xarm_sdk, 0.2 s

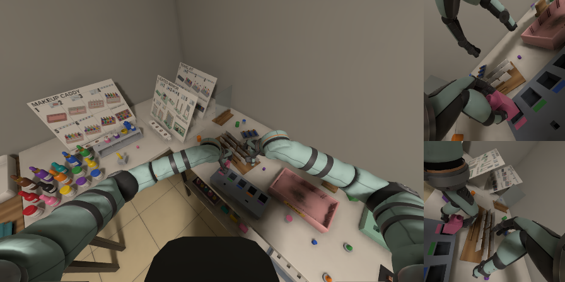R 460 -159 183, 0 0 -100, 99 17 0, 75, tips 13 -5 105, 20 83 105, 6 84 105. L 473 -65 105, 0 0 -100, -76 65 0, 27, tips 13 -19 104, 20 -58 105, 5 -59 105. Base. Head 0 45. Camera 95 -1 672, 68 0 -74, 0 -100 0
right.set_servo_cartesian([459.8, -159.2, 183.0, 179.8, -0.1, 99.8])
right.set_gripper_position(796)
right.move_thumb(13.0, -4.6, 104.5)
right.move_index(20.3, 83.1, 104.9)
right.move_middle(5.7, 83.8, 105.3)
left.set_servo_cartesian([473.3, -64.5, 105.3, 179.9, 0.0, -130.8])
left.set_gripper_position(284)
left.move_thumb(13.1, -19.3, 104.4)
left.move_index(20.0, -58.4, 105.5)
left.move_middle(5.2, -59.1, 104.7)
base.move(0.0, 0.0, 0.0)
head.move(0.1, 45.0)

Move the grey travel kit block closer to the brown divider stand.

right.set_gripper_position(792)
right.move_thumb(13.1, -4.9, 104.8)
right.move_index(20.5, 83.0, 104.6)
right.move_middle(5.8, 83.6, 105.3)
left.set_servo_cartesian([471.9, -62.0, 99.7, 180.5, 0.0, -130.8])
left.set_gripper_position(130)
left.move_thumb(14.5, -32.3, 101.3)
left.move_index(19.1, -51.3, 103.2)
left.move_middle(5.5, -53.1, 102.9)
base.move(0.1, 0.0, 0.0)
